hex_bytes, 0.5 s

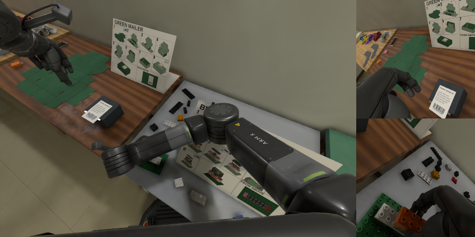R -132 569 232, 0 100 -1, 37 1 93, 26, tips 15 26 124, 23 67 125, 7 67 125, -10 43 56, -22 41 51. L -328 271 352, 0 100 0, 45 0 -89, 45, tips 15 -17 124, 24 -77 126, 6 -76 125, -10 -40 67, -22 -39 60. Base. Camera 634, 0 81 58, 100 0 0

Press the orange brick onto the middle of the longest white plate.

80480788C7CE83C827E3A80080080080080080080080080080080080080080080080080080080080080087D800800800800800800800800800800800800800800800800800800
